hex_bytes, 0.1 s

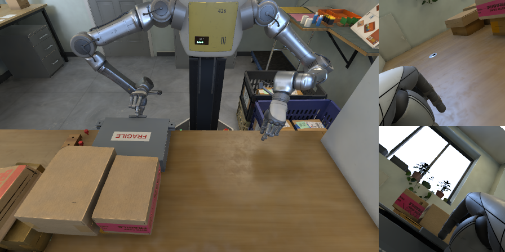R -242 589 691, -4 53 -84, -3 -85 -53, 12, tips 15 31 134, 16 71 135, 7 47 80, -11 43 72. L 302 589 562, -23 96 -12, 15 16 98, 16, tips 15 -28 134, 16 -73 136, 7 -47 80, -11 -43 72. Base. Camera 682, -1 69 72, 100 1 0

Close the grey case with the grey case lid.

7D682F7CE8837FE7FEDF680080080080780F804800800800800800800800800800800800800D82800800800800800800800800800800800800800800800
